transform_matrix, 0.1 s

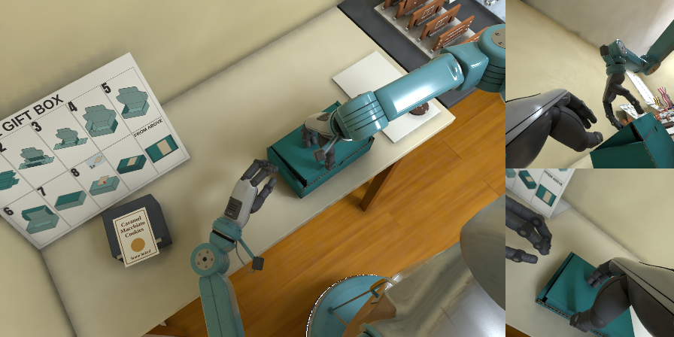R 451 1 107, -22 8 -97, 97 -5 -23, 62, tips 15 8 125, 21 85 125, 4 86 126. L 458 122 112, 29 -86 -42, -44 26 -86, 18, tips 16 -30 124, 21 -63 125, 4 -63 125. Base. Camera 162 283 900, 38 -16 -91, -50 -86 -6
right matrix: 0.068 0.972 -0.223 0.451 0.995 -0.051 0.081 0.001 0.068 -0.228 -0.971 0.107; gripper: 0.062; thumb: 0.015 0.008 0.125; index: 0.021 0.085 0.125; middle: 0.004 0.086 0.126
left matrix: -0.846 -0.444 0.295 0.458 -0.438 0.263 -0.860 0.122 0.304 -0.856 -0.417 0.112; gripper: 0.018; thumb: 0.016 -0.030 0.124; index: 0.021 -0.063 0.125; middle: 0.004 -0.063 0.125
base: 0.000 0.000 0.000

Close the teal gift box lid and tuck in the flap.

right matrix: 0.072 0.971 -0.227 0.447 0.995 -0.055 0.081 0.000 0.066 -0.232 -0.970 0.098; gripper: 0.063; middle: 0.003 0.087 0.126
left gripper: 0.019
